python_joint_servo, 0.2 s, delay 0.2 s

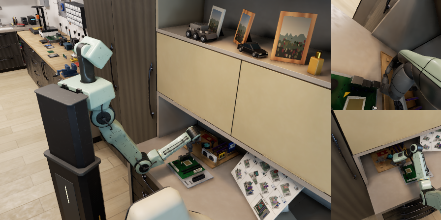R joints 34 22 96 39 -95 -70, 619 -200 60, 19 -7 -98, 72 69 9, 5, tips 22 39 128, 24 71 131, 8 53 78, -13 51 69. Torso joints 552. Base. Camera -702 -895 1148, 73 49 -47, 56 -83 1
arm.servo_j([0.591, 0.382, 1.674, 0.676, -1.661, -1.213])
arm.gripper.move(0.005)
arm.move_thumb(0.022, 0.039, 0.128)
arm.move_index(0.024, 0.071, 0.131)
arm.move_middle(0.008, 0.053, 0.078)
arm.move_ring(-0.013, 0.051, 0.069)
torso.move(0.552)
base.move(0.000, 0.000, 0.000)

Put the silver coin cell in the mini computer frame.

arm.servo_j([0.687, 0.214, 1.922, 0.730, -1.812, -1.130])
arm.gripper.move(0.000)
arm.move_thumb(0.023, 0.042, 0.127)
arm.move_index(0.024, 0.068, 0.130)
arm.move_middle(0.008, 0.052, 0.078)
